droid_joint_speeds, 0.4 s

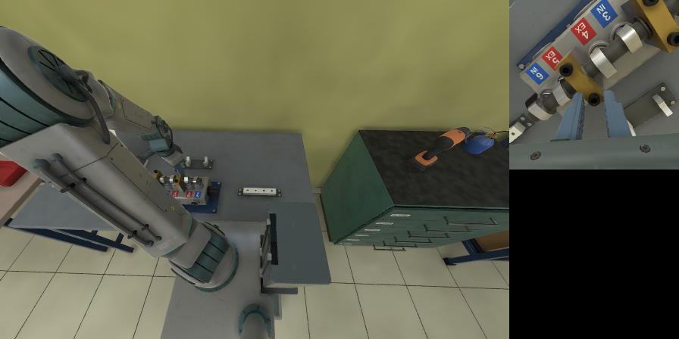R joints 27 18 -37 128 17 39 49, 249 -323 193, 0 0 -100, 82 -58 0, 21. Torso joints 604. Base. Head -89 54. Camera -75 77 765, 1 -58 -81, -100 -2 0

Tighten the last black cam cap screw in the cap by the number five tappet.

[0.42, -0.07, 0.48, 0.01, -0.24, -0.05, -1.97, 0.81, 0.000, 0.000, 0.000, 0.000, 0.00, 0.00]
